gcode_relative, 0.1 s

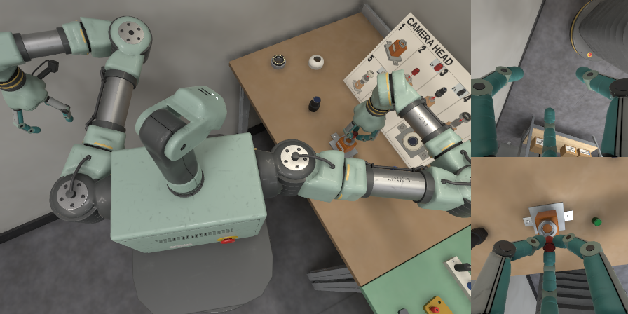R 208 -507 941, 0 0 -100, -93 38 0, 13, tips 0 -15 146, 12 7 147, -12 7 146. L 322 359 1078, 0 0 -100, -27 -96 -1, 81, tips 0 49 146, 42 -24 146, -42 -24 146. Base. Camera -168 -63 1781, 39 -6 -92, -15 -99 0

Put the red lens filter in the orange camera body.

T1 G91 G1 X0.3 Y-0.1 Z-7.5 A0.0 B0.0 C0.0 S0.0
T2 G91 G1 X0.0 Y0.0 Z0.0 A0.0 B0.0 C0.0 S81.8
